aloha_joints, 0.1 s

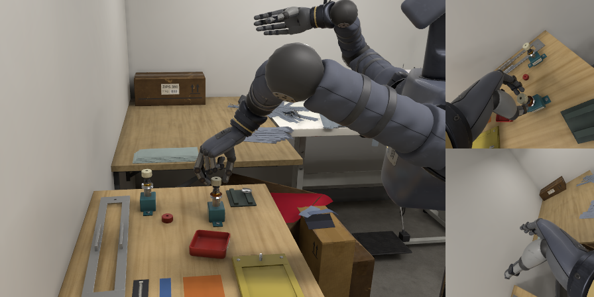R joints 120 72 -68 137 -126 97 -28, 462 -292 462, 91 37 -17, 37 -93 -4, 96, tips 15 -12 123, 21 106 124, 4 106 125, -13 107 122, -28 104 102. L joints 118 18 -117 107 74 -77 111, 534 51 109, 0 0 -100, -94 -35 0, 29, tips 15 -25 124, 23 -68 125, 6 -68 126, -10 -41 61, -22 -40 56. Torso joints 626. Base. Camera 345 1055 545, 16 -93 -33, -98 -17 1
[2.055, 0.308, -2.034, 1.872, 1.299, -1.349, 1.943, 0.30, 0.015, -0.025, 0.124, 0.023, -0.068, 0.125, 0.006, -0.068, 0.126, -0.010, -0.041, 0.061, -0.022, -0.040, 0.056, 2.096, 1.256, -1.183, 2.383, -2.193, 1.684, -0.487, 1.00, 0.015, -0.012, 0.123, 0.021, 0.106, 0.124, 0.004, 0.106, 0.125, -0.013, 0.107, 0.122, -0.028, 0.104, 0.102, 0.626, 0.000, 0.000, 0.000]

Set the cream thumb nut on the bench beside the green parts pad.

[2.050, 0.459, -2.037, 1.953, 1.202, -1.088, 1.543, 0.29, 0.015, -0.025, 0.124, 0.023, -0.068, 0.125, 0.007, -0.069, 0.126, -0.010, -0.041, 0.063, -0.021, -0.038, 0.058, 2.098, 1.253, -1.183, 2.381, -2.193, 1.687, -0.487, 1.00, 0.015, -0.012, 0.123, 0.021, 0.106, 0.124, 0.004, 0.106, 0.125, -0.013, 0.107, 0.122, -0.028, 0.104, 0.102, 0.625, 0.000, 0.000, 0.000]
